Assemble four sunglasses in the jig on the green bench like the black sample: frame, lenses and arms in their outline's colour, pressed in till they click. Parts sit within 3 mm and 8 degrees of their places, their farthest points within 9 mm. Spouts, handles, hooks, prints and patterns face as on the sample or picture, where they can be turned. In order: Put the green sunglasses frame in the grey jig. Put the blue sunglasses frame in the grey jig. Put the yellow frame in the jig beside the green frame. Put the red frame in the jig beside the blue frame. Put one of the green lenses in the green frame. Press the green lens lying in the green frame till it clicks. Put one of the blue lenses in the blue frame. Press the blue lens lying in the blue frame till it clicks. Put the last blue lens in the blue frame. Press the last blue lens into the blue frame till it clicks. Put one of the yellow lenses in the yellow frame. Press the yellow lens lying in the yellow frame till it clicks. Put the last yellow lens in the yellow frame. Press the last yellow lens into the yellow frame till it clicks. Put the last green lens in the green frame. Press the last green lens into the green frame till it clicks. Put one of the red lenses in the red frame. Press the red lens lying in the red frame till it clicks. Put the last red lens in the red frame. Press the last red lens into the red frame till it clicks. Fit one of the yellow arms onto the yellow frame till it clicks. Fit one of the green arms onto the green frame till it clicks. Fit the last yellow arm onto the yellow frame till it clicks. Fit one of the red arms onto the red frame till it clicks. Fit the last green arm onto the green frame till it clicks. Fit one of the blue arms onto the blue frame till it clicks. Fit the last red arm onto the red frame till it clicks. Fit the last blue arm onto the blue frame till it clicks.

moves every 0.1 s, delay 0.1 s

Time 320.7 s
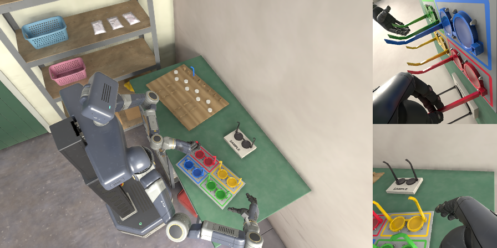C556 R568786324456568558583506556096t515488623i521606624m504606625r487607622l472604602e496762292 L519794409575528560437500578000t515458624i523445625m506445625r490459558l478458553e447777474

L499505500
L498506501r500499499
hold
L499504501
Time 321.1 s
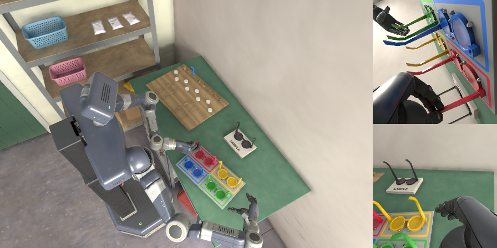C556 R568786323456568558583506556096t515488623i521606624m504606625r487607622l472604602e496762292 L519794409575527560437500578000t514458624i523445625m506445625r490457556l478458552e446777474

L499500500
L498496500
L499494500e504495501
L499493500
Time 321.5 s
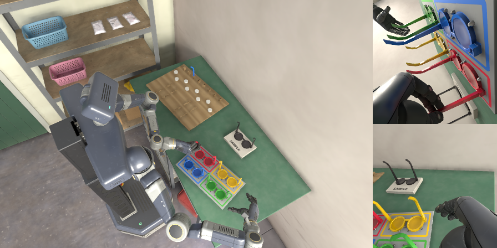C556 R568786324456568558583506556096t515488623i521606624m504606625r487607622l472604602e496762292 L519793409575528560437500578000t515458624i523445625m506445625r490457556l478458552e447776474

L498495500
hold
hold
hold
L499503500
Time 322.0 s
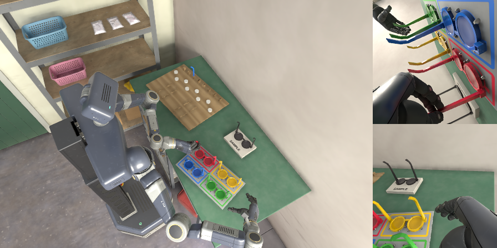C556 R568786324456568558583506556096t515488623i521606624m504606625r487607622l472604602e496762292 L519792409575528560437500578000t515458624i523445625m506445625r490457556l478458552e447776474

L499506500
L498507500
L498507501
L499508500
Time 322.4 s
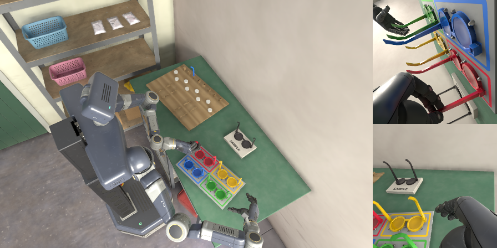C556 R568786324456568558583506556096t515488623i521606624m504606625r487607622l472604602e496762292 L519794409575528560437500578000t515459624i523445625m506446624r490457556l478458552e446777474

L498509499
hold
L499507500
L499503500t509455469
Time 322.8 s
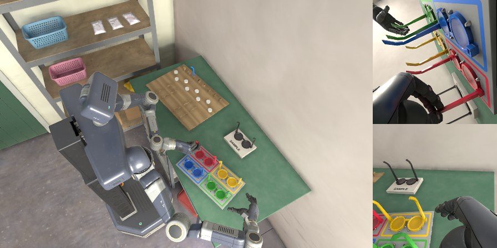C556 R568786324456568558583506556096t515488623i521606624m504606625r487607622l472604602e496762292 L519795409575527560437501578000t514459624i523446625m506446624r490457556l478458552e446777474

L498498499
L498495499
L498493500
L498494500
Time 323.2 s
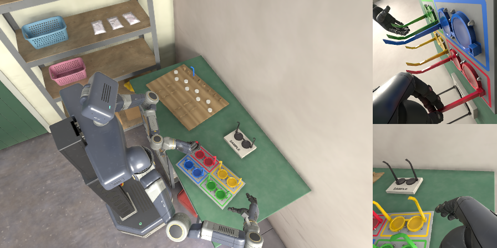C556 R568786324456568558583506556096t515488623i521606624m504606625r487607622l472604602e496762292 L519793409575528560437500578000t515458624i523445625m506445625r490457556l478458552e447776474

hold
hold
hold
R497499495500501500500 L500503503497502499500
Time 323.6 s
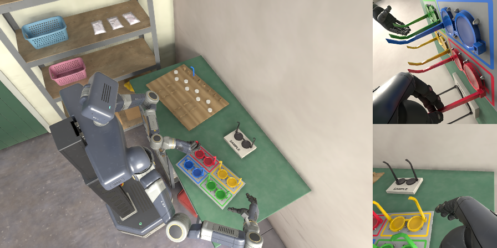C556 R568786324456568558583506556096t515488623i521606624m504606625r487607622l472604602e496762292 L519792409575528560437500578000t515458624i523445625m506445625r490457556l478458552e447776474

R495500489500503501500 L501505505495503498500t505464479i497518491m499517490
R493500479499506502500 L500503504t501487495i499506498m499506497
R490500469498509503500 L498501501t500501500i501499500m501499500
R489500460498512504500 L493500496t502502500i504498500m501498500
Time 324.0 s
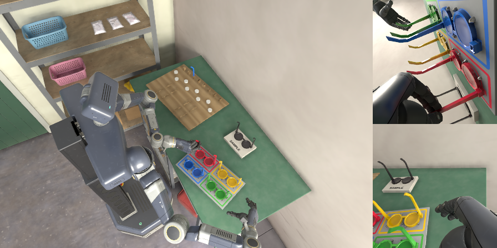C556 R566786315459568561587509548096t515488623i521606624m504606625r487607622l472604602e492762289 L519794410577530557439504579001t514460624i522444625m505444625r490457556l478458552e444777476

R488501456498514505500 L488499492t501503500i501497500m501497500e503501496
R487501454498514505500 L481499487500501500500t501503500i501496500m500496500e504503492
R487501455497513505500 L475500484t501510500i501492500m500492500r500501502l500502503e503507488
R487500455497513505500 L478500486t500508500i501495500m500494500r500502506l500501503
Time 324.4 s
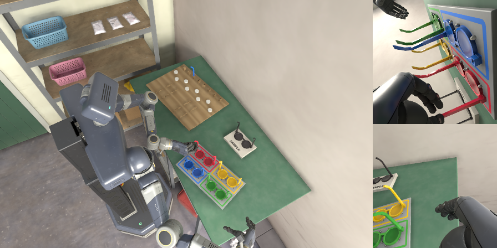C556 R561787294467567567594518529096t515488623i521606624m504606625r487607622l472604602e485759284 L512794404577530556440504580011t515465624i523439625m506439625r490458557l478458552e445779473

R487500455497514505500 L485499491m500497500r500502506l501502505
R488501460498512504500 L492500496r500501503l500500503
R490501467498510503500 Lr500500502l501502503
R493500477498507502500 Lr500500502l501501503
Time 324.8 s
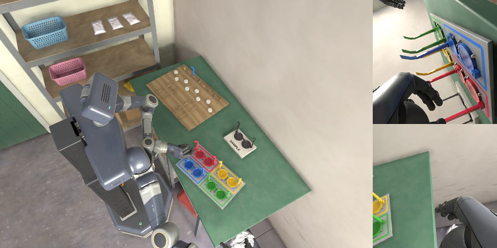C556 R557788276476567570596524510096t515488623i521606624m504606625r487607622l472604602e483755282 L508794402577530556440504580019t515470624i524436625m506436625r490460562l478460557e445780471

R495499486499504501500 Ll501501503
R496499494500502501500 Lr500500502
Lr500500502
L499499500
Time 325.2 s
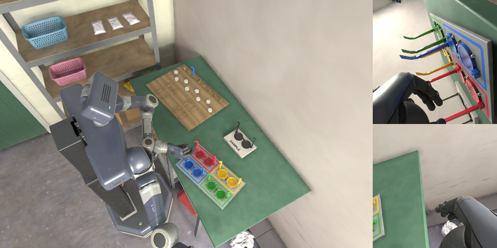C556 R556788272478567571596526506096t515488623i521606624m504606625r487607622l472604602e483753281 L508794402577530556440504580019t515470624i524436625m506436625r490460566l479461560e445780471

hold
B500501500
B501508500
B502520500
B503534500
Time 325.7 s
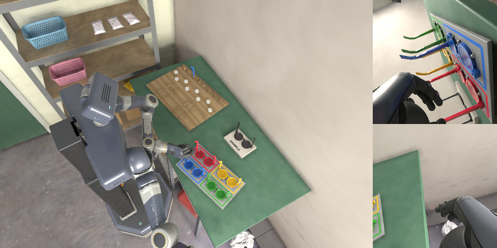C556 R556788274477567571596526506096t515488623i521606624m504606625r487607622l472604602e481753285 L508794403577530557440504580019t515470624i524436625m506436625r490460566l479461560e443780475

R496495506 B505545500
B506554500
B506558500
B506558500
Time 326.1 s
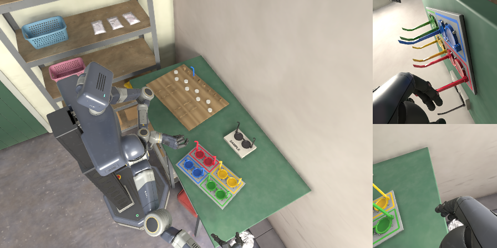C556 R545787294478567571596526506096t515488623i521606624m504606625r487607622l472604602e470754305 L497794423577530556440504580019t515470624i524436625m506436625r490460566l479461560e433780495

B506553500
B505546500
B504536500
B502524500
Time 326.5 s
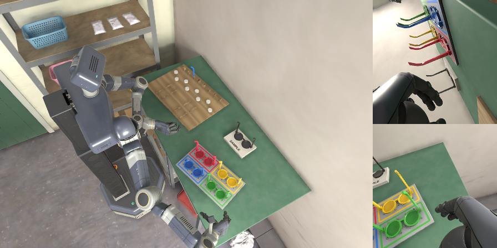C556 R535787314478567571596526506096t515488623i521606624m504606625r487607622l472604602e461753324 L487794443577530556440504580019t515470624i524436625m506436625r490460566l479461560e424780513

B501510500
R500501497500500500500
hold
hold
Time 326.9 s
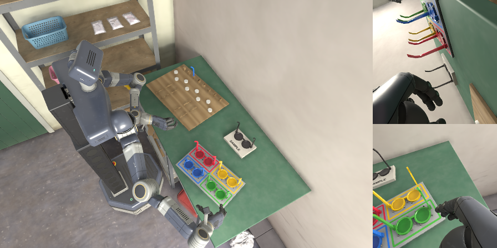C556 R533788317478567570596526506096t515488623i521606624m504606625r487607622l472604602e460753326 L485794446577530556440504580019t515470624i524436625m506436625r490460566l479461560e422780516

hold
hold
hold
hold
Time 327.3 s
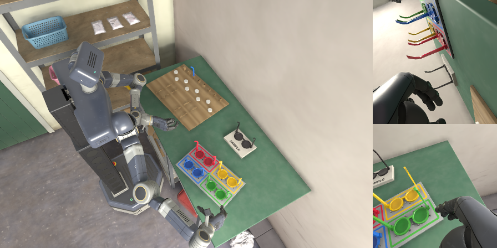C556 R533787318478567570596526506096t515488623i521606624m504606625r487607622l472604602e460753326 L485794447577530556440504580019t515470624i524436625m506436625r490460566l479461560e422780516

hold
hold
L493499497
L488498494
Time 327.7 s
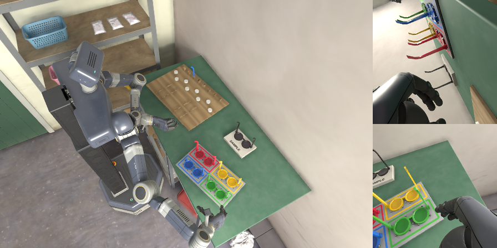C556 R533788317478567570596526506096t515488623i521606624m504606625r487607622l472604602e460753326 L485794446577530557440504580019t515470624i524436625m506436625r490460566l479461560e422781515

L484495496
L485490503
L497484518501501500500
L511480532
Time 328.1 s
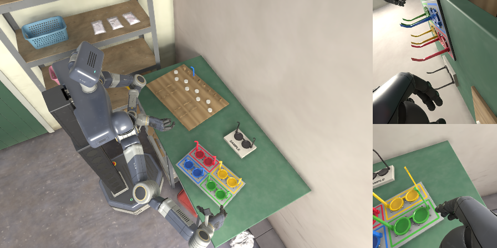C556 R533788317478567570596526506096t515488623i521606624m504606625r487607622l472604602e460753326 L480791446577530556440504580019t515470624i524436625m506436625r490460566l479461560e421780518

L519478540501501499500e489476537
L521477542e486473538
L521477542e484473535
L521477542501501499500
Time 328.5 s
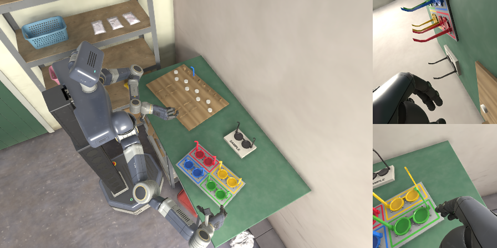C556 R533788318478567570596526506096t515488623i521606624m504606625r487607622l472604602e460753326 L488781464578528555442503581019t515470624i524436625m506436625r490460566l479461560e415769534

L521477542501502499500
L522478543
L521479543501501500500
L520481544501501499500e479469521
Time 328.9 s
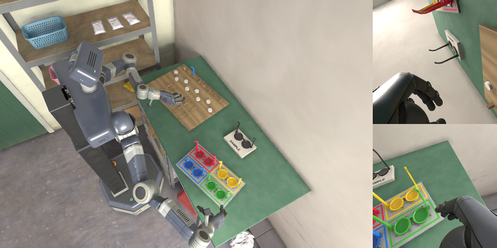C556 R533788317478567570596526506096t515488623i521606624m504606625r487607622l472604602e460753326 L499772483580527554443503582019t515470624i524436625m506436625r490460566l479461560e405757546

L518484546e477472518
L517488548501501499500e477477514
L514493549501502499500e475482512
L510499551
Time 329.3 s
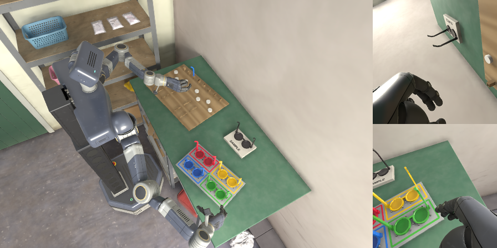C556 R533788317478567570596526506096t515488623i521606624m504606625r487607622l472604602e460753326 L507765503581525553444502583019t515470624i524436625m506436625r490460566l479461560e394746553

L506507551501501500500
L502515549501502499500
L497522547501502499500
L493527544
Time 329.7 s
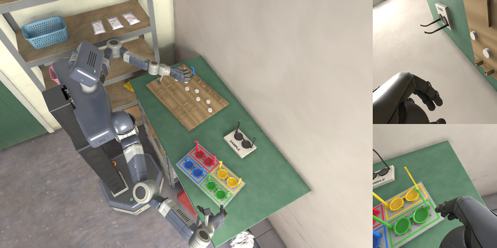C556 R533788317478567570596526506096t515488623i521606624m504606625r487607622l472604602e460753326 L510770526582524552446501584019t515470624i524436625m506436625r490460566l479461560e383747555

L491528542501501499500
L491530540
L493529537501501500500
L497527534
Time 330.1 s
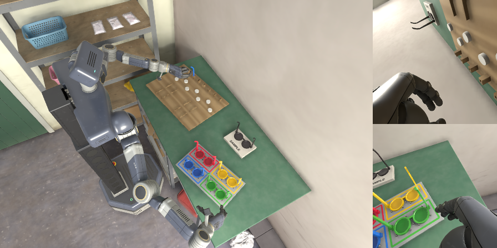C556 R533788317478567570596526506096t515488623i521606624m504606625r487607622l472604602e460753326 L506783544583523551448501585019t515470624i524436625m506436625r490460566l479461560e375756553

L502524529
L507521523
L510515515
L509509508
